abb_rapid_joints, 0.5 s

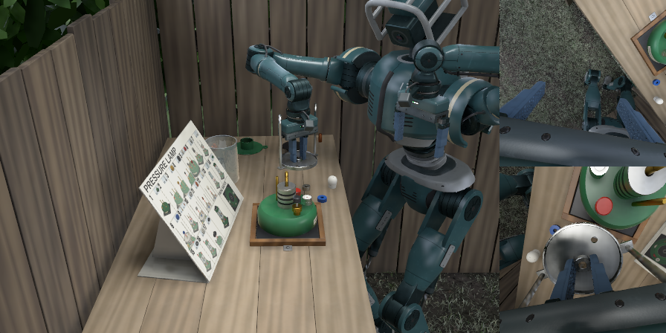R joints 103 42 -96 124 -81 87 -6, 356 -130 156, 1 0 -100, 100 -6 1, 23. L joints -8 126 37 119 -46 93 -135, 314 273 332, 0 0 -100, 0 -100 0, 110. Torso joints 349. Base. Camera 1272 1048 881, -48 -75 -45, -83 55 -4
T_ROB_R: MoveAbsJ [102.8,42.4,-95.9,123.8,-80.9,86.7,-5.6], vmax, fine, tool0;
T_ROB_R: g_MoveTo 23.2;
T_ROB_L: MoveAbsJ [-7.8,125.8,37.2,119.1,-46.3,92.7,-135.3], vmax, fine, tool0;
T_ROB_L: g_MoveTo 110.0;
Set_torso [349.3];
Set_base [0.0,0.0,0.0];

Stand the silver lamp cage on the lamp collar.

T_ROB_R: MoveAbsJ [105.6,38.6,-94.5,117.9,-77.0,88.7,13.0], vmax, fine, tool0;
T_ROB_R: g_MoveTo 12.2;
Set_base [0.0,-0.1,0.0];
